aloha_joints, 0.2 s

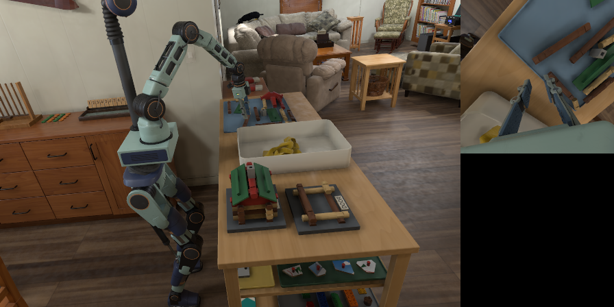R joints -42 38 -1 95 2 36 69, 467 383 117, 14 13 -98, 47 87 19, 32. Torso joints 389. Base. Camera 381 -1233 764, -2 87 -49, 100 -3 -9
[-0.730, 0.661, -0.018, 1.664, 0.027, 0.620, 1.196, 0.24, 0.389, 0.000, 0.000, 0.000]

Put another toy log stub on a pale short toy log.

[-0.820, 0.740, -0.015, 1.556, 0.000, 0.626, 1.225, 0.24, 0.389, 0.000, 0.000, 0.000]
